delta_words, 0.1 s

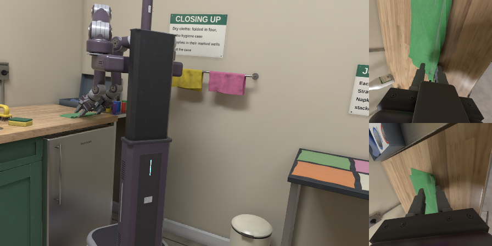R -556 326 1967, -62 73 28, 66 68 -31, 28. L -624 331 1818, -61 74 28, 66 68 -32, 28. Base. Camera 1270, 2 18 98, 100 -9 0

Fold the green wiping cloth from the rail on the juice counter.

R right 15 up 13 near 7 tipnear 1 tipright 2 L right 15 up 14 near 7 tipnear 1 tipright 2 B500500500
